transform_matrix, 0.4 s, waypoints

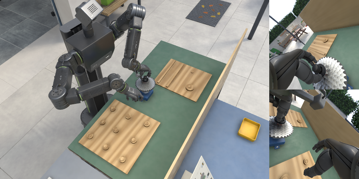R 513 -92 212, 0 0 -100, 76 65 0, 60, tips 12 3 105, 20 76 105, 5 76 105, -8 34 55, -18 33 50. L 439 95 194, 1 2 -100, -27 -96 -2, 34, tips 13 -16 104, 20 -62 105, 5 -63 105, -8 -34 55, -18 -33 50. Base. Camera 1067 -626 1259, -45 44 -78, 74 67 -4
right matrix: -0.648 0.762 -0.005 0.513 0.762 0.648 0.001 -0.092 0.004 -0.003 -1.000 0.212; gripper: 0.060; thumb: 0.012 0.003 0.105; index: 0.020 0.076 0.105; middle: 0.005 0.076 0.105; ring: -0.008 0.034 0.055; little: -0.018 0.033 0.050
left matrix: 0.964 -0.267 0.009 0.439 -0.267 -0.964 0.018 0.095 0.004 -0.019 -1.000 0.194; gripper: 0.034; thumb: 0.013 -0.016 0.104; index: 0.020 -0.062 0.105; middle: 0.005 -0.063 0.105; ring: -0.008 -0.034 0.055; little: -0.018 -0.033 0.050
base: 0.000 0.000 0.000

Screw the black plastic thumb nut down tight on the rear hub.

right matrix: -0.649 0.760 -0.005 0.513 0.760 0.650 0.001 -0.092 0.004 -0.003 -1.000 0.212; gripper: 0.059; thumb: 0.013 0.004 0.105; little: -0.018 0.033 0.049
left matrix: 0.965 -0.262 0.009 0.438 -0.262 -0.965 0.020 0.095 0.004 -0.021 -1.000 0.194; gripper: 0.026; thumb: 0.013 -0.021 0.104; index: 0.020 -0.058 0.105; middle: 0.005 -0.058 0.105; ring: -0.009 -0.034 0.055; little: -0.018 -0.033 0.049
